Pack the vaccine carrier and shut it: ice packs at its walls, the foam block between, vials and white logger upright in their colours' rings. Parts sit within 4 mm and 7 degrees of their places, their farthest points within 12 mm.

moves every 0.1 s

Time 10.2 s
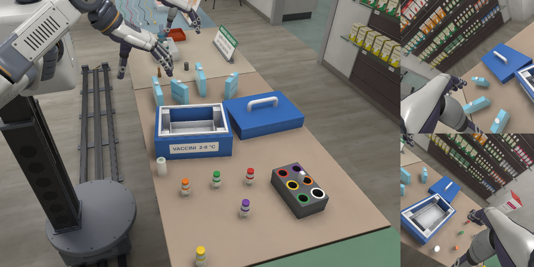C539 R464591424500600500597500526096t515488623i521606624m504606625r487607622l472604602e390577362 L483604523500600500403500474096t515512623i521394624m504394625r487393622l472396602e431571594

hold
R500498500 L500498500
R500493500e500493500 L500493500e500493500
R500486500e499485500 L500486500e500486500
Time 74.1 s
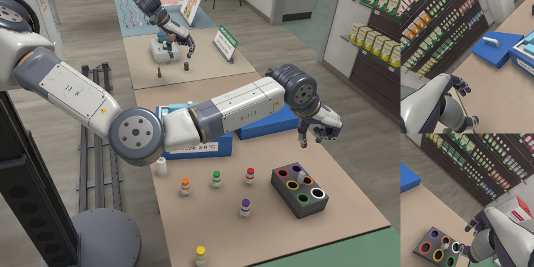C539 R569627397501600500594499535016t515525624i515569625m506544574r490540566l479539560e470590359 L480632536500600500400500493052t515487625i524420625m506420625r490460566l479461559e397553586

hold
R499500500
hold
hold
hold
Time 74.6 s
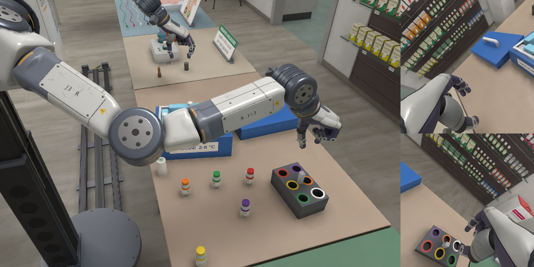C539 R568627397500600500594500535016t515525624i515569625m506544574r490540566l479539560e470590359 L480632536500600500400500493052t515487625i524420625m506420625r490460566l479461559e397553586

R500506500
R500513500
R500526500
R501535500
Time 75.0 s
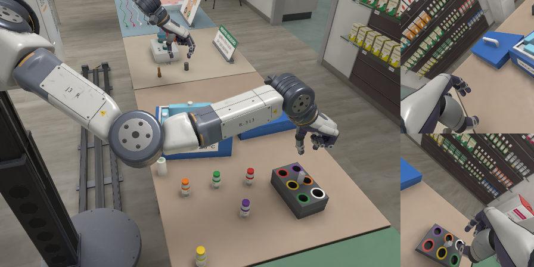C539 R568634397500600501594500535016t515525624i515569625m506544574r490540566l479539560e469592360 L480632536500600500400500493052t515487625i524420625m506420625r490460566l479461559e397553586

R500541500
R500538500
R500530500499500500500
R500519500
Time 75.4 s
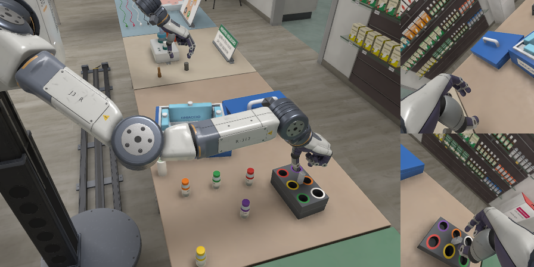C539 R568648397500600500594500535016t515525624i515569625m506544574r490540566l479539560e468597363 L480632536500600500400500493052t515487625i524420625m506420625r490460566l479461559e397553586

R500509500
hold
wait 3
R500507500t500506500i500496500
R500514499
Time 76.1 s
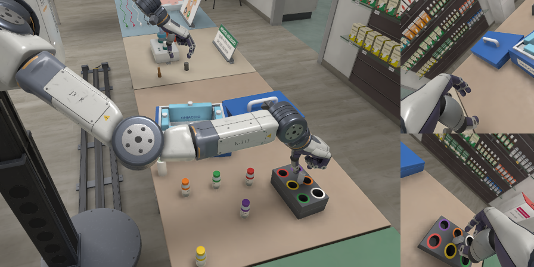C539 R568651397500600500594500535015t515526624i515568625m506544574r490540566l479539560e468598364 L480632536500600500400500493052t515487625i524420625m506420625r490460566l479461559e397553586

R500518499t500505500i500495500
R500515500501500500500t500504500i500495500
R500510501t500504500i500495500
R500503500t500504500i500495500
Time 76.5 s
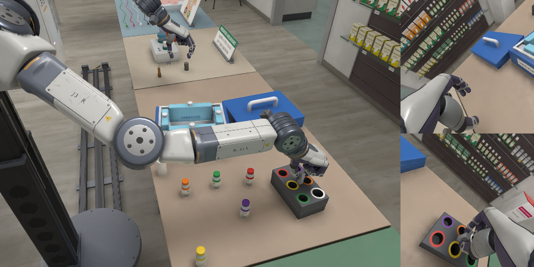C539 R568657397500600501594500535005t515533624i515562625m506544574r490540566l479539560e468600366 L480632536500600500400500493052t515487625i524420625m506420625r490460566l479461559e397553586

Rt500504500i500495500
Rt500504500i501495500
Rt500502499i500497499
Rt500506498i501494498m500500499r500500499l500500499
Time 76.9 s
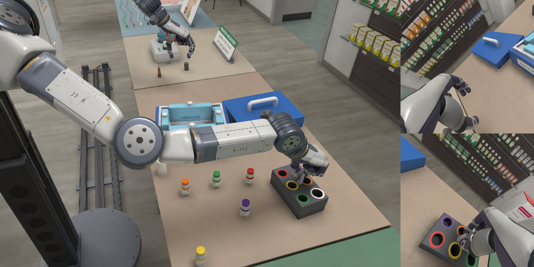C539 R568657397500600501594500535002t515535625i516559626m506544574r490540566l479539560e468600366 L480632536500600500400500493052t515487625i524420625m506420625r490460566l479461559e397553586

Rt501511496i502490496m500500497r500500497l501500497
Rt501512496i502490496
R500498500t501512496i501489496m500500497r500500497l501501497
R499492501i501489496m500500497r500500497l501500497
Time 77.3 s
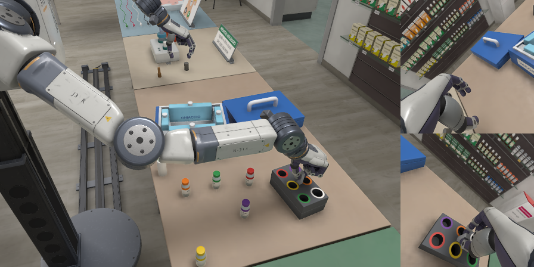C539 R568657397500600500594500535000t515536624i516558625m506544571r490540563l479539556e468600366 L480632536500600500400500493052t515487625i524420625m506420625r490460566l479461559e397553586

R497484502500499500500m500500497l500500498
R490471509500495500500m500500497r500500497l500500498e497492483
R480458517500490500500
R467451528500484500500m500500497r500501497l500501498
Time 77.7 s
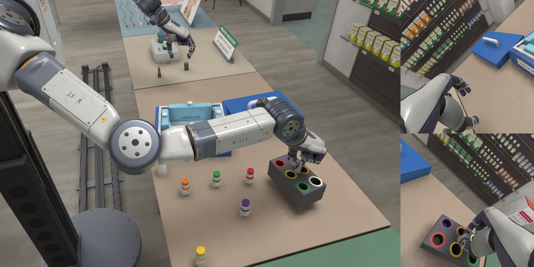C539 R564646400500600500591500541000t515536624i516557625m506544567r490540559l479539554e466597360 L480632536500600500400500493052t515487625i524420625m506420625r490460566l479461559e397553586

R457449536500480500500
R452451540500477500500t502510497m500500497l500501498
R451453541500476501500m500500497r499501499
R451465541500477501500
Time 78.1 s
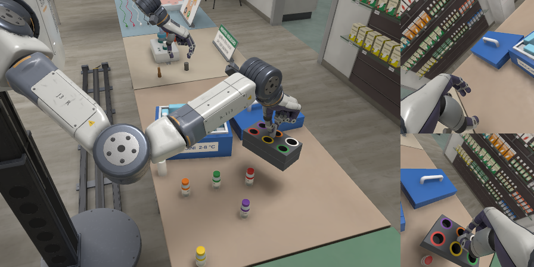C539 R546626416501600500574500567000t515537624i516557625m506544564r490541557l478541552e463594352 L480632536500600500400500493052t515487625i524420625m506420625r490460566l479461559e397553586

R451477541500477501500
R451490541500476501500m500501499r500502499l500501499
R452496541501476501500
R451500542501477501500
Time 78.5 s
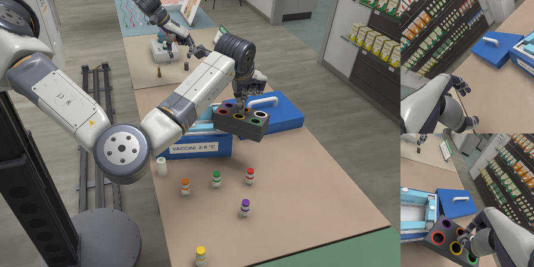C539 R526620433501600500548500588000t515537624i516557625m507545562r490543556l478542551e463595353 L480632536500600500400500493052t515487625i524420625m506420625r490460566l479461559e397553586

R451500542500477501500
R452500541500477501500
R453500540500477501500
R455505538500478500500
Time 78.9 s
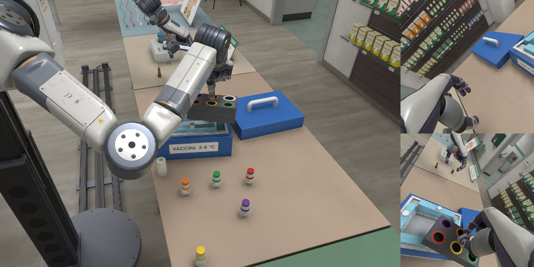C539 R505620450500600500517500599000t516537624i516556625m507545562r490543556l478542550e465598360 L480632536500600500400500493052t515487625i524420625m506420625r490460566l479461559e397553586

R459510535501480500500
R468514526501485501500
R480513516500491501500
R491509508500496500500
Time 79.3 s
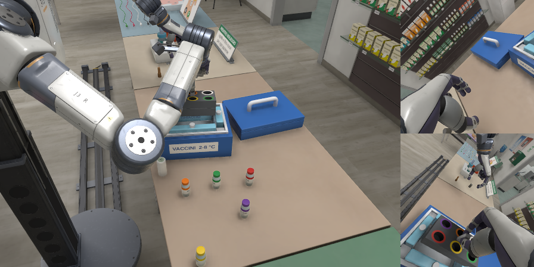C539 R492625462500600500494500600000t516537624i516556625m507545562r490543556l478542550e466603367 L480632536500600500400500493052t515487625i524420625m506420625r490460566l479461559e397553586

hold
hold
hold
R500502498501501500500
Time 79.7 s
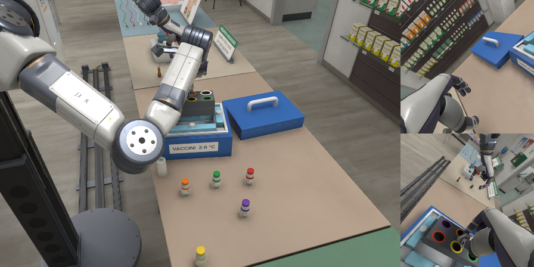C539 R491626462500600500493500600000t516537624i516556625m507545562r490543556l478542550e466603367 L480632536500600500400500493052t515487625i524420625m506420625r490460566l479461559e397553586

R500506497502502500500
R500511497
R500517498
R500526499
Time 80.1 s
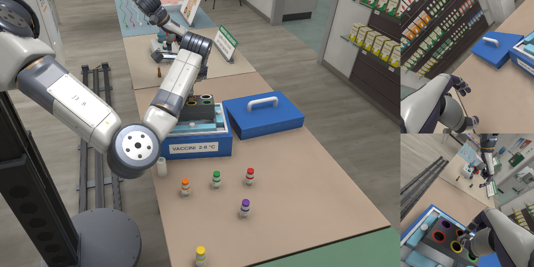C539 R491630461500600502495498600000t516537624i516556625m507545562r490543556l478542550e464605365 L480632536500600500400500493052t515487625i524420625m506420625r490460566l479461559e397553586

R500532500
R500536501
R500535500
R500531500
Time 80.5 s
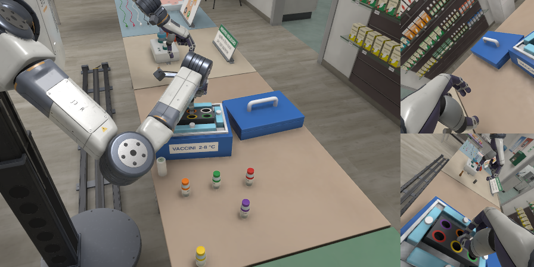C539 R491644462500600502495498600000t516537624i516556625m507545562r490543556l478542550e459610365 L480632536500600500400500493052t515487625i524420625m506420625r490460566l479461559e397553586

R500525500
R500516500
R500510500
hold
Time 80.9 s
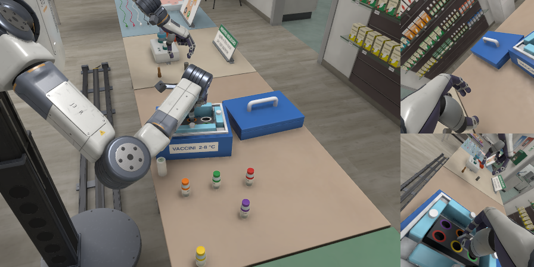C539 R491652461500600502495498600000t516538624i516556625m507545562r490543556l478542550e457612365 L480632536500600500400500493052t515487625i524420625m506420625r490460566l479461559e397553586

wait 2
Rt501507498i501493498
R500499500t500502499i500498499
R500498500t500499500i500501500
R500496500t500497500i500503500
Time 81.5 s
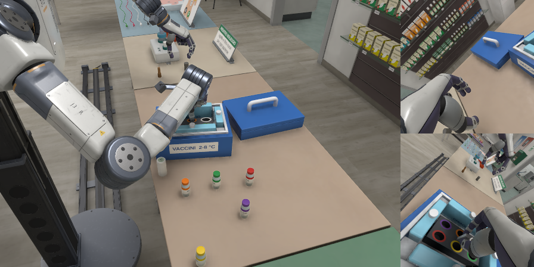C539 R491652462500600502495498600000t515536624i516557625m507545562r490543556l478542550e457612365 L480632536500600500400500493052t515487625i524420625m506420625r490460566l479461559e397553586

R500490500t500495500i499505500
R500483499t500485500i499515500m500499505r500498504l500499504
R500477491m500499504r500499504l500499503e506488490
R501476481m500499507r500498507l501498505
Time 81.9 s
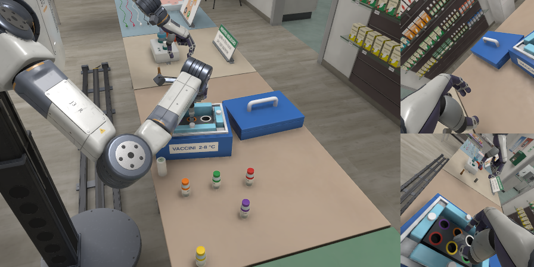C539 R491644459501600502495498600020t515523624i515571625m507544566r490542560l478541554e459610363 L480632536500600500400500493052t515487625i524420625m506420625r490460566l479461559e397553586

R502482465m500500506l501499502
R503493451m500500506r500501503l501498503
R504499441m500500504r500500502l501499503
R504500439499499500500t500500501r500500502
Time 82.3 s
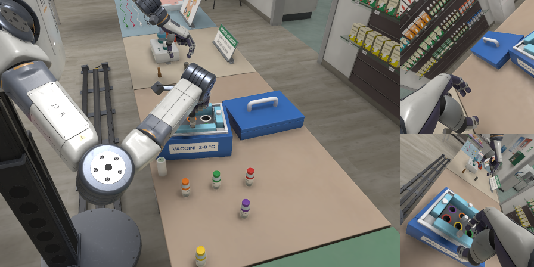C539 R493641439501600502495498600023t515521624i515573625m507544573r490541564l479539558e454603348 L480632536500600500400500493052t515487625i524420625m506420625r490460566l479461559e397553586

R503500439
R503500439r500499501l500500501
R504500440
R504500439
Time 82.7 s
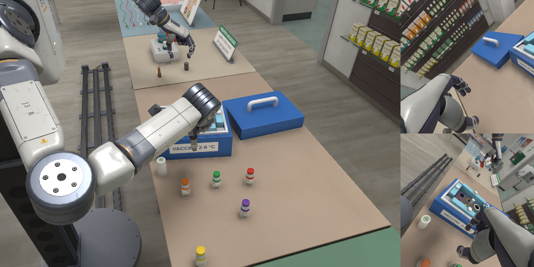C539 R494641413501600501494499600023t515521625i515573625m507544574r490540566l479538559e443593331 L480632536500600500400500493052t515487625i524420625m506420625r490460566l479461559e397553586

R504500439
R504501439
R504501439499499501500
R504500440
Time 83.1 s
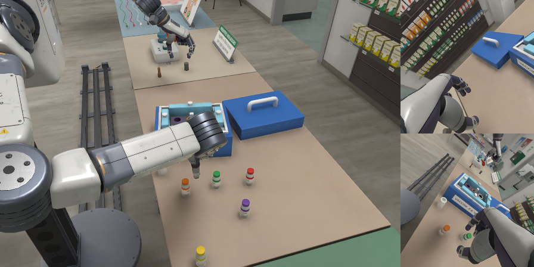C539 R495641387500600501494499600022t515521625i515573625m507544574r490540566l479538559e434579321 L480632536500600500400500493052t515487625i524420625m506420625r490460566l479461559e397553586

R504501439
R504503439
R503512439
R504522440
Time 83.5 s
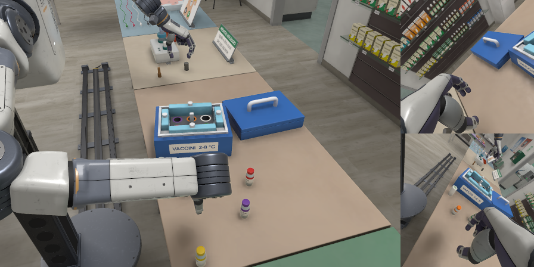C539 R497644362500600501494499600022t515521625i515573625m507544574r490540566l479538559e429569317 L480632536500600500400500493052t515487625i524420625m506420625r490460566l479461559e397553586

R503534448
R502539458499499500500
R501533474
R501521488e505514505
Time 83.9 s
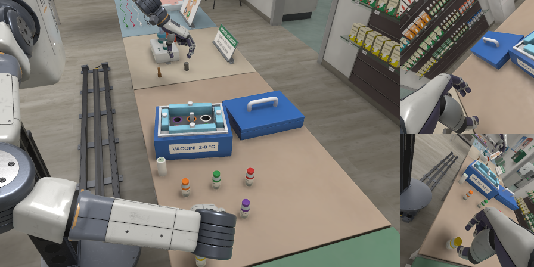C539 R497658346500600501493499600022t515521625i515573625m507544574r490540566l479538559e429576318 L480632535500600500400500493052t515487625i524420625m506420625r490460566l479461559e397553586

R501510496e503505503
R500503500
hold
hold
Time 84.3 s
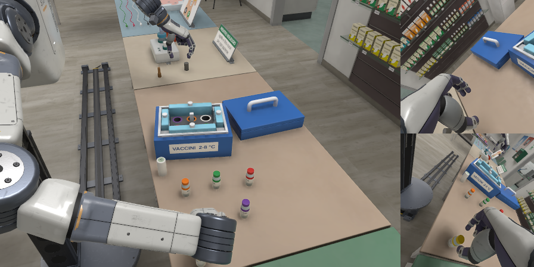C539 R497659346500600500493500600022t515521625i515573625m507544574r490540566l479538559e430577319 L480632536500600500400500493052t515487625i524420625m506420625r490460566l479461559e397553586

R501506499t500506500i500496501
R501512499
R501514500t500506500i500495500
R500513500t500505500i500493500
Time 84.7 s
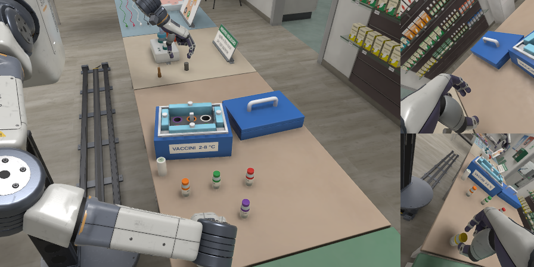C539 R498664346500600500493500600014t515527625i515568626m507544574r490540566l479538559e431581320 L480632536500600500400500493052t515487625i524420625m506420625r490460566l479461559e397553586

R500508500t500505500i500494500
Rt499505500i500494500
Rt500505500i501493500
Rt500503499i500496499
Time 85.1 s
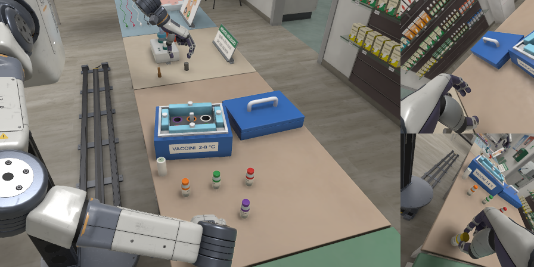C539 R498665346500600500493500600008t515531625i515563627m507544574r490540566l479538559e431582321 L480632536500600500400500493052t515487625i524420625m506420625r490460566l479461559e397553586

Rt501507497i501492497m500500499r500501499l500501499
Rt502512496i502489496m500500497r500500497l501501498
Ri502489496l501501497
Rt501512497m500500497r500500497
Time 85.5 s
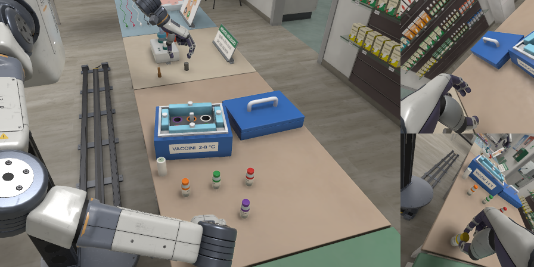C539 R498665346500600500493500600007t515531624i516562625m507544571r490540563l479540556e431582321 L480632536500600500400500493052t515487625i524420625m506420625r490460566l479461559e397553586

R500499500m500500497r500500497l500500498
R500493501m500500497r500500497l500500498
R500485503500501500500
R499472513500504500500m500500497r500500497l500501498
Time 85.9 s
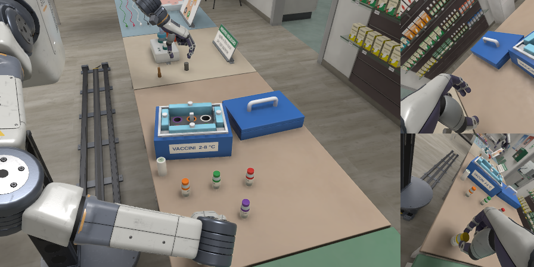C539 R498661347500600500494500600007t515531624i516562625m507544568r490540560l479540554e430580320 L480632536500600500400500493052t515487625i524420625m506420625r490460566l479461559e397553586

R499461525500507500500
R498453541500511500500m500500497r500501497l500501498
R496452553500514501500
R496451560500516501500m500500497l500501498
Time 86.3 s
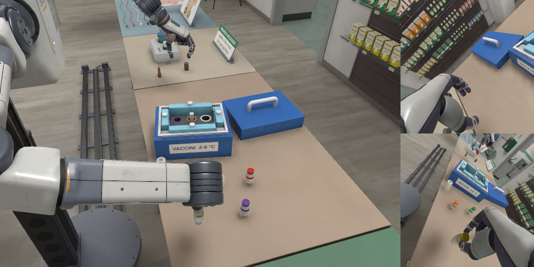C539 R497642365499600499511501599007t515531624i516562625m507544565r490541557l478541552e428564316 L480632536500600500400500493052t515487625i524420625m506420625r490460566l479461559e397553586

R497454561500517500500m500501498r499501499
R497464560501517499500
R496475560501517500500
R496488561501517500500t502512497r500502499
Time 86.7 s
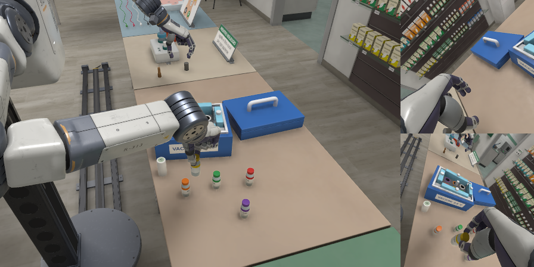C539 R495628390500600499534501594007t515531624i516562625m507545563r490542556l478542551e428561315 L480632536500600500400500493052t515487625i524420625m506420625r490460566l479461559e397553586

R497496561501517500500
R497500561501517500500
R498500561500517500500
R498500561500517500500
